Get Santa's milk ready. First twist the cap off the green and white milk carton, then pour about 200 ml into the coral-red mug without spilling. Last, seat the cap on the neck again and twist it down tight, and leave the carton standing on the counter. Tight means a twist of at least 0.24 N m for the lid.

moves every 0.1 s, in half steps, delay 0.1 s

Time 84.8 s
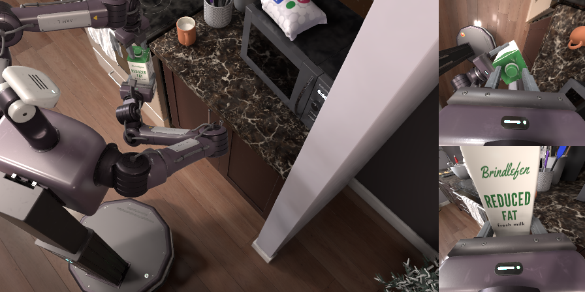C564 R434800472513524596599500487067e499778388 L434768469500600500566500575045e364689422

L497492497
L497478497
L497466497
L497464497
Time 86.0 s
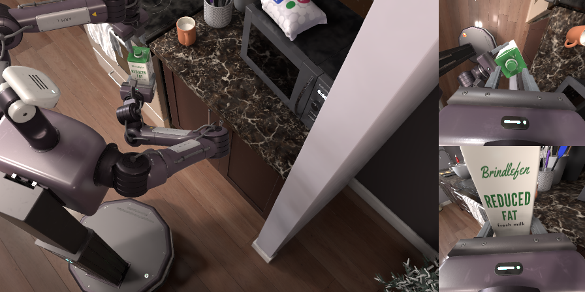C564 R434800471512525596599500488067e500778387 L434761469500600500566500575045e365687419

R554496494502506499500
R577496492501508498500e550472431
R594496490500508500500e555462411
R603496489500510500500e549460406
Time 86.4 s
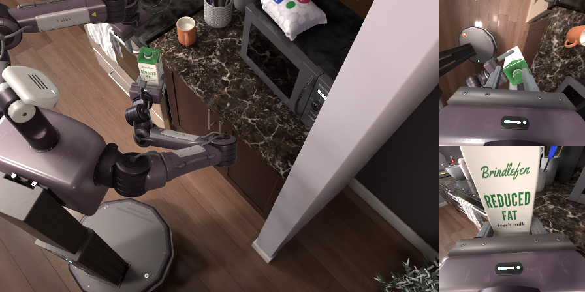C564 R445800471515524596599500485067e507775377 L434761469500600500566500575045e365687419

R605496487500510500500e538462407
R604494491502510499500e527462410
R604496491502510499500e519460424
R602496491500510500500e513464431
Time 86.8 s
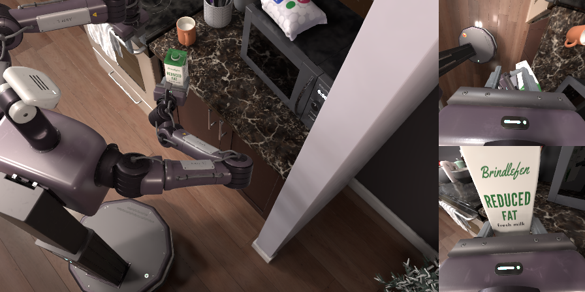C564 R469800469522524595597500477067e516766356 L434761469500600500566500575045e365687419

R604494491500510500500e507470436
R605494489501510498500e503474445
R605494489501510498500
R604494491500510500500
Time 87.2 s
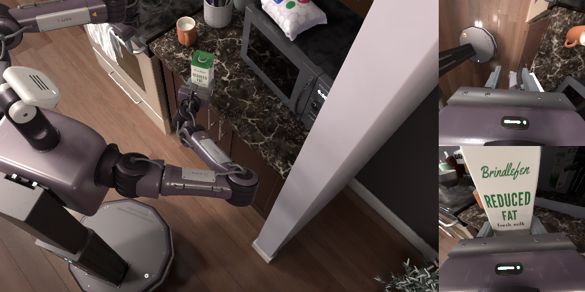C564 R493800467529524593595500470067e518759342 L434761469500600500566500575045e365687419

R606496492500510500500
R604494491502510499500
R604494491502510499500
R600496490500510500500
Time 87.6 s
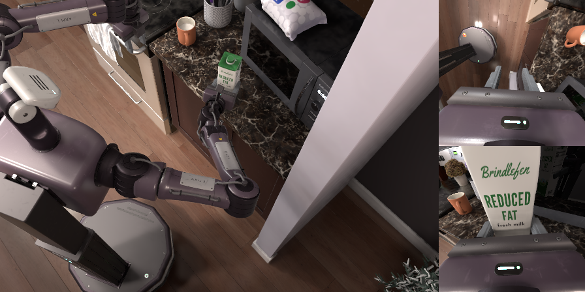C564 R517800465536524590593500463067e517755333 L434761469500600500566500575045e365687419

R584508490500508500500
R560522492501506498500
R528536495501504498500
R505538497
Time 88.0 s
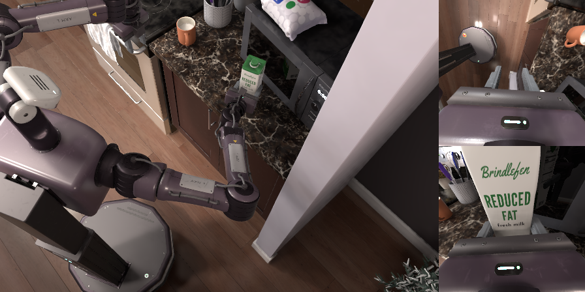C564 R536803464541524588591500458067e517755332 L434761469500600500566500575045e365687419

R496526499
R496508499
R497508497
hold
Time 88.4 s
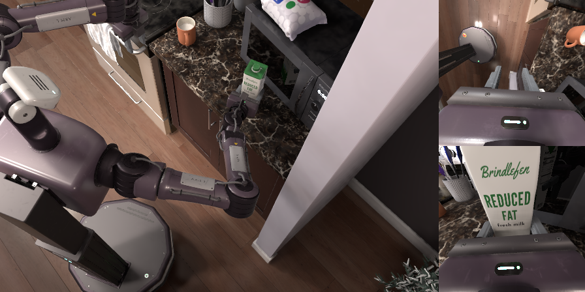C564 R538809464542523588590500457067e517757334 L433760469500600500566500575045e365687419

hold
R496510499498500501518
hold
hold
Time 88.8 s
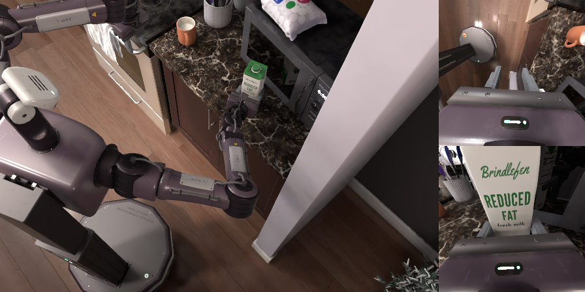C564 R538809464542523588590500457067e517757334 L434761469500600500566500575045e365687419

hold
hold
hold
hold
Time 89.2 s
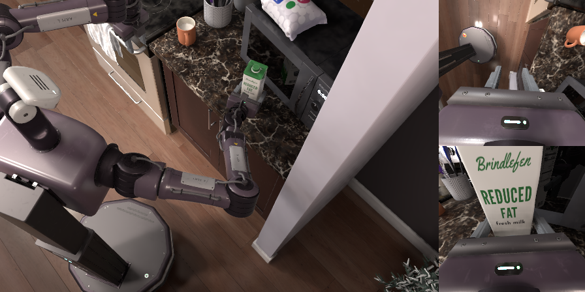C564 R538810464542524588590500457085e517757335 L434761469500600500566500575045e365687419

R492494490
R489490480
R483484464
R475476448
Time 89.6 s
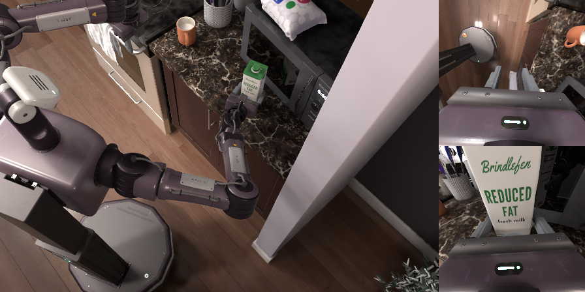C564 R537809462542524588590500457085e517756333 L434761469500600500566500575045e365687419

R468470435
R465470430
R467472433
R470476442e479482449
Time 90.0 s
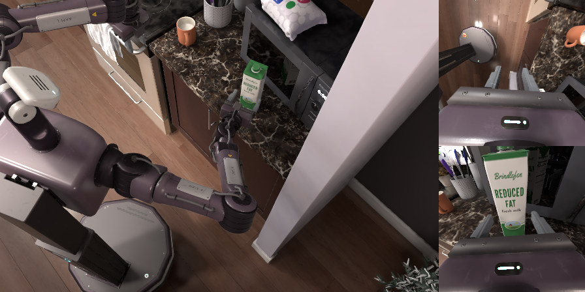C564 R530804448542524588590500457085e514750321 L434761469500600500566500575045e365687419

R478482461e483490462
R487486478
R493496488
hold
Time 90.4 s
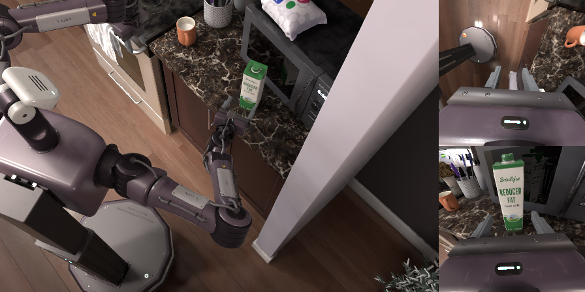C564 R526800439542524588590500457085e510746312 L434760469500600500566500575045e365687419

R498498499
hold
hold
hold
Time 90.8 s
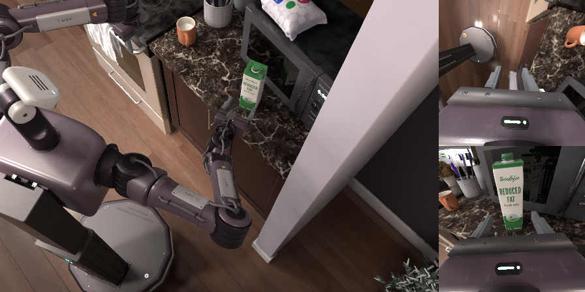C564 R526800439542524588590500457085e510746311 L434761469500600500566500575045e365687419

hold
hold
hold
hold
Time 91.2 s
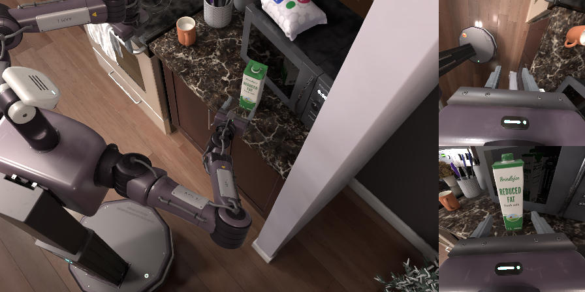C564 R526800439542524588590500457085e510746311 L434761469500600500566500575045e365687419

hold
hold
hold
hold
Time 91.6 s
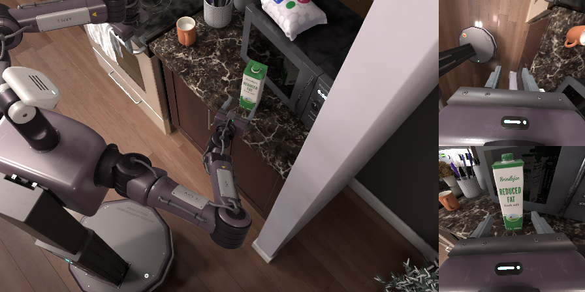C564 R526800439542524588590500457085e510746311 L434761469500600500566500575045e365687419

hold
hold
hold
hold
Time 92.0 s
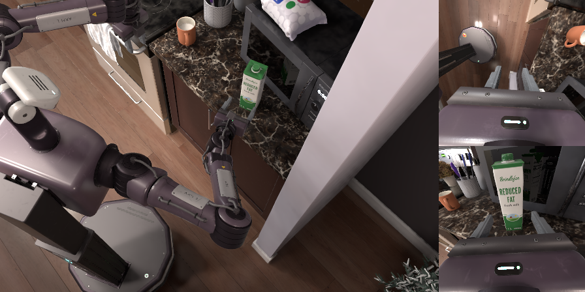C564 R526800439542524588590500457085e510746311 L434761469500600500566500575045e365687419

done
